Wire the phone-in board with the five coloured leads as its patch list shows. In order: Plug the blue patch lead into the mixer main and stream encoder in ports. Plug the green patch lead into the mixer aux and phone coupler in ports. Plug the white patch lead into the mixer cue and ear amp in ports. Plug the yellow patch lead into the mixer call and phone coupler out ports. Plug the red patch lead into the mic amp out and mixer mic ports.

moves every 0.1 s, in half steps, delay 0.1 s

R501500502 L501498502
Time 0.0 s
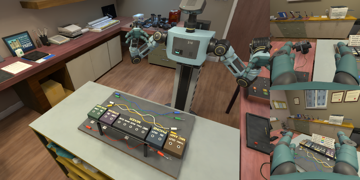C538 R500583488501507400400498499112t519434631i519566631m481566631r481434631e493651567 L643598399464530412408506539112t519566631i519434631m481434631r481566631e685652468

R503498501499498498500
R515494499497494492500e498498501
R533488497495484480500e497496503
R559480494493472462500e494492506
R585470495493458443500e490488508
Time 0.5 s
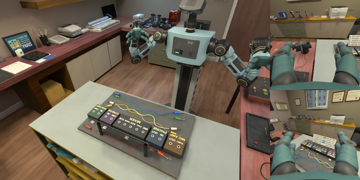C538 R501582488504506400400502496112t519434631i519566631m481566631r481434631e493651567 L643598399464531412408506539112t519566631i519434631m481434631r481566631e686651468

R606458501495444421500e487484511
R622448510501432400500e486480514
R629434524511418375500e484476516
R625422536526408353500e483474519
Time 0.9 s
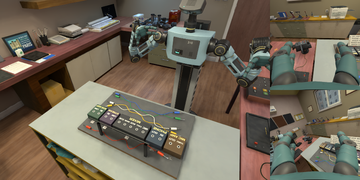C538 R517577487531497405412537470112t519434631i519566631m481566631r481434631e491648569 L643598399464530412408506539112t519566631i519434631m481434631r481566631e686651468

R605410546545398333500e481470519
R572398547564390316500e481468519
R530392536582384301500e482466521
R479396514599380289500e483464523
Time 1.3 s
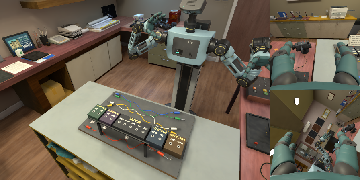C538 R536563493562471427492590457112t519434631i519566631m481566631r481434631e488643572 L643598399464530412408506539112t519566631i519434631m481434631r481566631e686651468

R431414478610378279500e483464523
R388448440616380270500
R355496403618388263500
R338556377616402258500
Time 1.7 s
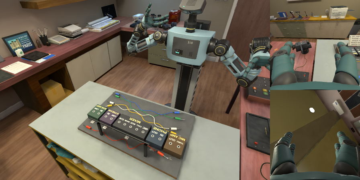C538 R529547493549437440587536533112t519434631i519566631m481566631r481434631e485637576 L643598399464530412408506539112t519566631i519434631m481434631r481566631e686651468

R336620367611420257500e490458531
R349678377606444259500e492458531
R372722401600468267500e491456535
R399748436595492282500e492458532
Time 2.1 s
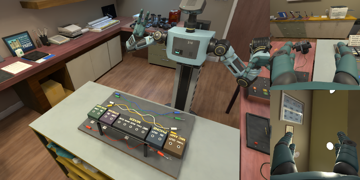C538 R503560472503450413522416549112t519434631i519566631m481566631r481434631e483631580 L643598399464530412408506539112t519566631i519434631m481434631r481566631e685651468

R429754474589512303500e495460527
R457742509583526326500e497466522
R478716535575536353500e498470518
R495682551567538379500e498476513
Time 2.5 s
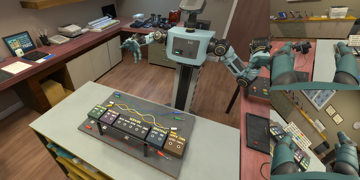C538 R489595463481504402432428511112t519434631i519566631m481566631r481434631e483625585 L643598399464530412408506539112t519566631i519434631m481434631r481566631e685651468

R504642554556536406500e498478507
R509604550544530433500
R509566537531522457500
R505534521
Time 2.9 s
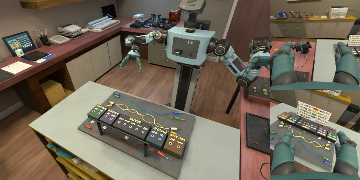C538 R488627471481554418402486513112t519434631i519566631m481566631r481434631e482621588 L643598399464530412408506539112t519566631i519434631m481434631r481566631e686651468

hold
hold
hold
hold
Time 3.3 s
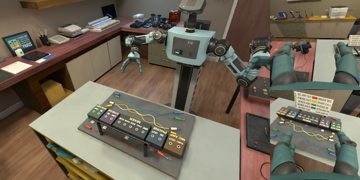C538 R489632474483562423402495518112t519434631i519566631m481566631r481434631e482621588 L643598399464530412408506539112t519566631i519434631m481434631r481566631e686651468

hold
hold
R501498504
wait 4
L499500503
L491498503502504506500
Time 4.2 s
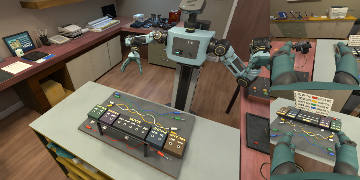C538 R489632474483562423402494517112t519434631i519566631m481566631r481434631e482621588 L643598399464530412408506539112t519566631i519434631m481434631r481566631e686651468

L473498503503508516500e500500500
L451496505509516531500e499498498
L425494510517524547500e501498497
L400490518526534563500e500496494
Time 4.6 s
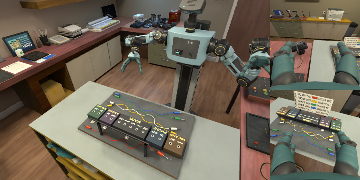C538 R489632474483562423402494517112t519434631i519566631m481566631r481434631e482621588 L640598399459530414409499542112t519566631i519434631m481434631r481566631e685651468

L380484527539542580500e500496494
L366478541555548595500e499494492
L361470556576554607500e499496492
L363460568599560618500e497494491
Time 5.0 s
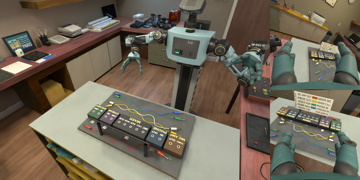C538 R489632474483562423402494517112t519434631i519566631m481566631r481434631e482621588 L619596403429521433433450555112t519566631i519434631m481434631r481566631e686650467

L375448572624564624500e499494490
L394436567651568627500e499496490
L417426555677574628500e498494488
L442420529699578625500e497494486
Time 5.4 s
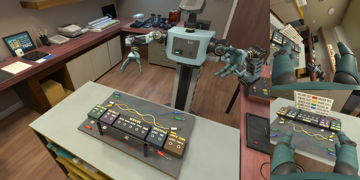C538 R489632474483562423402494518112t519434631i519566631m481566631r481434631e482621588 L598587415405496469500401512112t519566631i519434631m481434631r481566631e686649465

L464420496717584623500e495492485
L481430458733590619500e493488481
L487448422743594618500e493484475
L485476397748596614500
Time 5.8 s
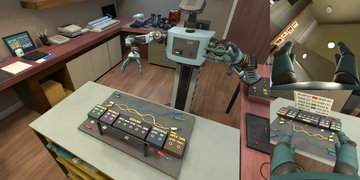C538 R489632474483562423402494518112t519434631i519566631m481566631r481434631e482621588 L592574415412455484532470410112t519566631i519434631m481434631r481566631e685647462

L472508391741590606500
L455542403730578593500
L439574428714564577500
L428604458700550556500e494448458
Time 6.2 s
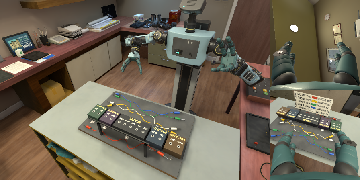C538 R489632474483562423402494518112t519434631i519566631m481566631r481434631e482621588 L587574398428448455471582451112t519566631i519434631m481434631r481566631e684642456

L428630487687536538500e497444461
L435648514675524521500e505438466
L452660538661512507500e505440473
L473660556647502495500e507444478
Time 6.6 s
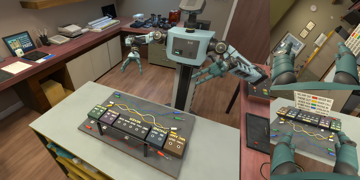C538 R489632474483562423402494518112t519434631i519566631m481566631r481434631e482621588 L577591394425483437450578538112t519566631i519434631m481434631r481566631e683635450

L492652568628496484500e507450483
L507636574610490480500e508456487
L519616572592488478500e507464491
L523592564573488478500e499474492
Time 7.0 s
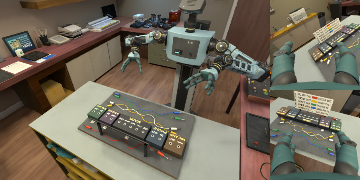C538 R489632474483562423402494517112t519434631i519566631m481566631r481434631e482621588 L574620404426538444452528583112t519566631i519434631m481434631r481566631e685627448

L522568551555490481500e500482494
L517542536535494485500
L511522519520498491500
hold
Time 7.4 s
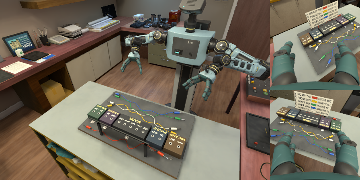C538 R489632474483562423402494517112t519434631i519566631m481566631r481434631e482621588 L577631412434560455449507585112t519566631i519434631m481434631r481566631e685623447

L503502503504500499500
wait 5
L503498503
L503496503
hold
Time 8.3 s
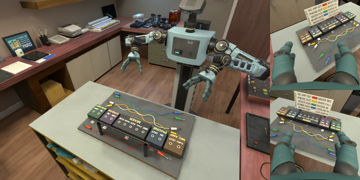C538 R489632474483562423402494517112t519434631i519566631m481566631r481434631e482621588 L577632413434562457449505586112t519566631i519434631m481434631r481566631e685623447

hold
hold
hold
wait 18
B504495502
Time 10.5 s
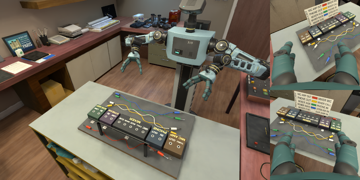C538 R489632474483562423402494517112t519434631i519566631m481566631r481434631e482621588 L577632413434562457449505586112t519566631i519434631m481434631r481566631e685622447

B513486507
B524475514
B534465519
B540459522
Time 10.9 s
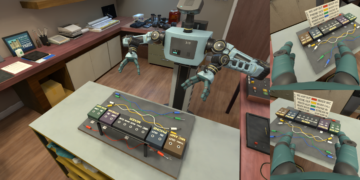C538 R483631470484561423401494515112t519434631i519566631m481566631r481434631e475621584 L573631411435561455446505584112t519566631i519434631m481434631r481566631e680623447

B542457523
B540459522
B535464519
B526473515
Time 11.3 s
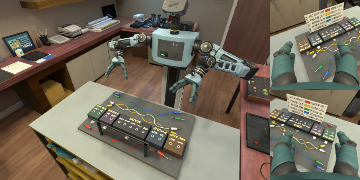C538 R462632458490562422401495509112t519434631i519566631m481566631r481434631e449621572 L556632405439562451441505581112t519566631i519434631m481434631r481566631e663623448

B515484509
hold
hold
hold
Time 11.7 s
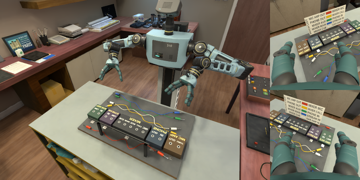C538 R456632453492562422400495506112t519434631i519566631m481566631r481434631e438621566 L551632402440562450439505579112t519566631i519434631m481434631r481566631e656622448

hold
hold
hold
hold
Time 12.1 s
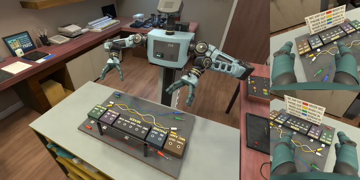C538 R457632453491562422400494507112t519434631i519566631m481566631r481434631e439621566 L552632402440562450439505579112t519566631i519434631m481434631r481566631e656622448

hold
hold
L501500502
hold
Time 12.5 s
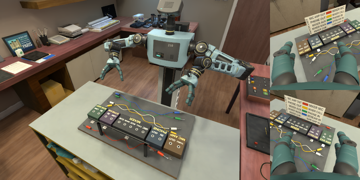C538 R457632454491562422400494506112t519434631i519566631m481566631r481434631e438621566 L552632403439562450439505579112t519566631i519434631m481434631r481566631e656622448

hold
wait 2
R501506502e499510498 L501506502e499508498
R501520502e499524498 L501520502e499522498
R501540502e499542498 L501540502e497542499
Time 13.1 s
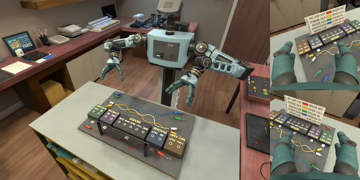C538 R457632454491562422400494506112t519434631i519566631m481566631r481434631e438621566 L552632403439562450439505579112t519566631i519434631m481434631r481566631e656623448

R501556502e500554500 L503558501e501556502
R501570502e501560504 L503570501e501562504
R501568502e501560502 L503568501e501560504
R501564504e501558502 L501562502e501558502
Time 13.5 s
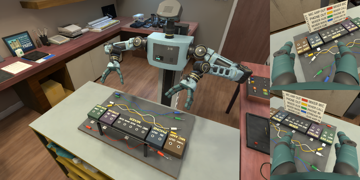C538 R457638453491562422400494506112t519434631i519566631m481566631r481434631e438628566 L552638403439562450439505579112t519566631i519434631m481434631r481566631e656630448

R501554504e499558498 L501554502e497556499
R501556502e499560498 L501556502e497560499
R501556502e499560498 L501556502e497560499
R501550502e499560496 L501550502e497560499
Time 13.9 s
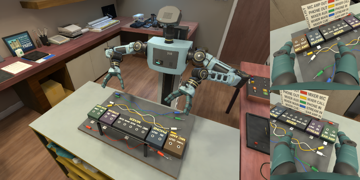C538 R457650454491562422400494506112t519434631i519566631m481566631r481434631e439637566 L552650403439562450439505579112t519566631i519434631m481434631r481566631e656639448

R501536502e500552494 L501536502e496552495
hold
hold
hold
